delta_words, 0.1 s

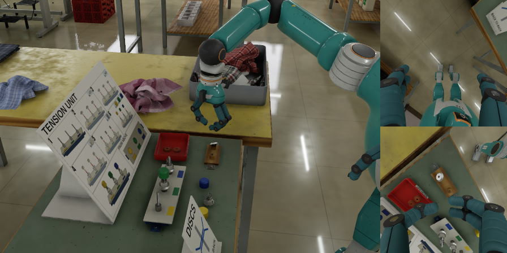R 60 619 1014, 0 100 0, 77 0 -64, 16, tips 0 -17 129, 12 16 130, -12 16 130. L 349 450 518, 0 100 0, -63 0 77, 126, tips 0 75 145, 12 -74 147, -12 -74 147. Camera 734, 0 52 85, 100 0 0

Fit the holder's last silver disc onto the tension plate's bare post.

R down 7 away 5 tipnear 1 cw 11 tipright 4 open 19t500491500i500510500m500510500 L right 0
